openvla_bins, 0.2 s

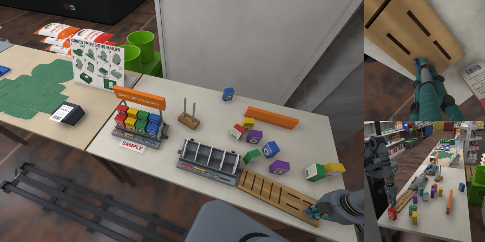R 541 387 681, 0 59 81, 47 -71 52, 10. Base. Camera 815, 0 -59 -81

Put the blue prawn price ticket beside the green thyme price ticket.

127 120 116 128 128 128 15 128 128 128
